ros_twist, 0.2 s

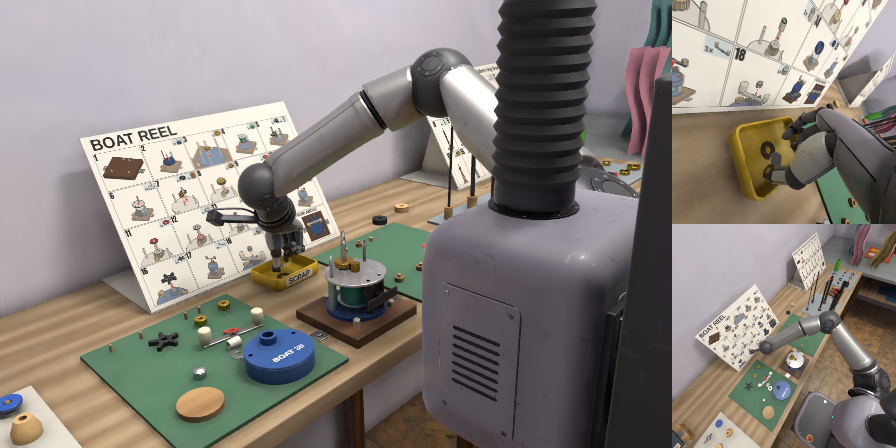R 573 -142 17, 0 -1 -100, 54 -84 0, 13, tips 14 21 91, 15 57 92, 6 36 62, -9 34 55. Base. Camera -158 409 429, 69 -64 -35, -69 -72 -5

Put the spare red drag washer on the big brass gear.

twist: {linear: {x: -0.002, y: -0.001, z: 0.042}, angular: {x: 0.00, y: 0.00, z: 0.00}}
gripper: {position: 0.013}
thumb: {thumb_x: 0.000, thumb_y: 0.000, thumb_z: 0.000}
index: {index_x: -0.005, index_y: 0.007, index_z: 0.000}
middle: {middle_x: 0.000, middle_y: 0.000, middle_z: 0.000}
ring: {ring_x: 0.000, ring_y: 0.000, ring_z: 0.000}
cmd_vel: {linear: {x: 0.000, y: 0.000}, angular: {z: 0.00}}
